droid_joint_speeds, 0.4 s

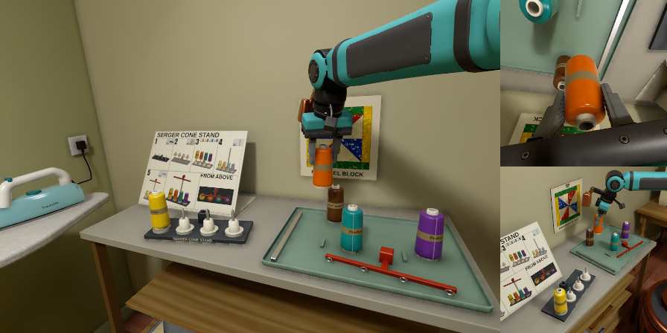R joints -16 -7 99 -4 71 11, 630 148 212, 30 3 -95, -10 100 0, 47. Camera -54 282 379, 96 8 -25, 7 -100 -6

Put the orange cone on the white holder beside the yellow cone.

[-0.37, 0.16, -0.16, -0.02, 0.01, 0.06, 0.66]
